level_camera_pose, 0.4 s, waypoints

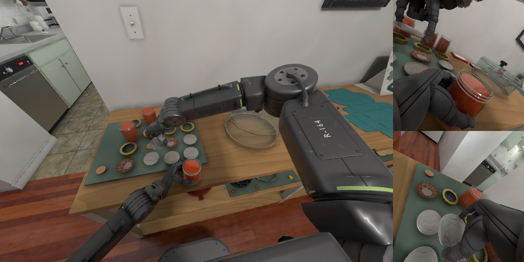R -161 417 353, -1 100 1, -91 -1 41, 43, tips 12 1 104, 12 77 105, 5 37 56, -8 35 50, -18 34 45. L -19 472 246, 94 29 19, 19 0 -98, 63, tips 13 -2 105, 18 -76 105, 3 -77 105, -11 -77 102, -24 -73 92. Base. Head -11 45. Camera 1280, 0 71 71, 100 0 0
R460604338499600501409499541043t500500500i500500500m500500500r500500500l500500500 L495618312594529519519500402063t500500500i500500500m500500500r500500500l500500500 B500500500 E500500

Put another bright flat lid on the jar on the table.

R484598321500600500409500541028t500508500i500493501 L495618312594529518519500402048t500464494i500521498m500510499r500505500
